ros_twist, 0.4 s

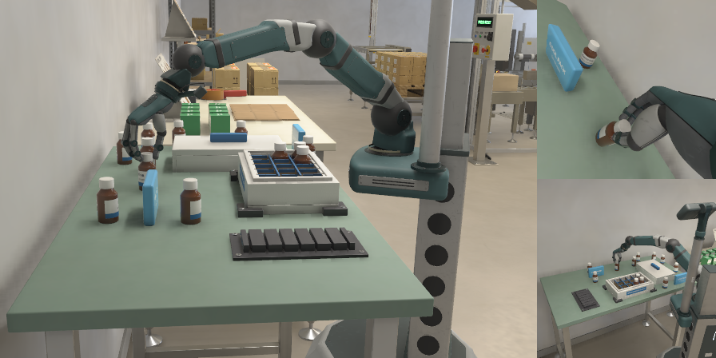R 550 545 84, 0 0 -100, 69 73 0, 22, tips 15 27 124, 21 63 125, 4 65 125. Base. Camera -110 1777 393, 28 -93 -26, -96 -29 2

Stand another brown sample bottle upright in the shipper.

twist: {linear: {x: -0.026, y: -0.009, z: 0.108}, angular: {x: -0.01, y: 0.00, z: 0.02}}
gripper: {position: 0.007}
thumb: {thumb_x: 0.000, thumb_y: 0.000, thumb_z: 0.000}
index: {index_x: -0.002, index_y: -0.004, index_z: -0.001}
middle: {middle_x: 0.000, middle_y: -0.004, middle_z: -0.001}
cmd_vel: {linear: {x: 0.000, y: 0.000}, angular: {z: 0.000}}
